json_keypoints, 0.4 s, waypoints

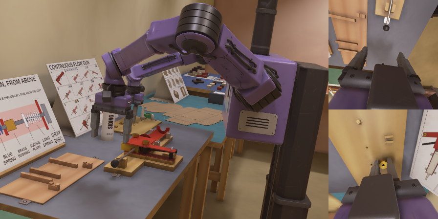R 520 -521 23, 0 0 -100, 99 -12 0, 23. L 461 210 145, -1 -1 -100, -98 19 0, 87. Base. Camera 228 1367 492, 7 -98 -21, -99 -10 12
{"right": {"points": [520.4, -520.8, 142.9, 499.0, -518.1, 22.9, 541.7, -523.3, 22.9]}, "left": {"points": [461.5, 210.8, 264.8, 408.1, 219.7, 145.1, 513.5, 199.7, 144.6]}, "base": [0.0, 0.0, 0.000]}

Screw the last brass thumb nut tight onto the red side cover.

{"right": {"points": [499.1, -474.4, 184.5, 481.7, -475.1, 64.5, 516.9, -473.7, 64.5]}, "left": {"points": [461.2, 211.1, 264.9, 407.8, 220.0, 145.1, 513.3, 200.0, 144.8]}}
